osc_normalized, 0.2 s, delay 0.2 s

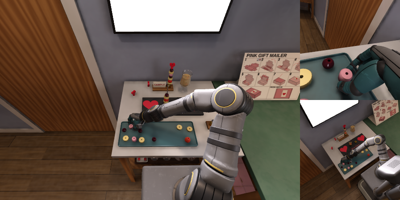R 400 257 19, -26 33 -91, 79 61 0, 14, tips 13 21 104, 13 59 105, 5 36 62. Base. Head -1 50. Camera 17 158 696, 65 -1 -76, -1 -100 0

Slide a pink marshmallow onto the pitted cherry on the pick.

[0.000, 0.000, 0.000, 0.000, 0.000, 0.000, 0.79, 0.001, 0.008, -0.002, 0.000, 0.000, 0.000, 0.000, 0.000, 0.000, 0.000, 0.000, 0.000, 0.000, 0.000]
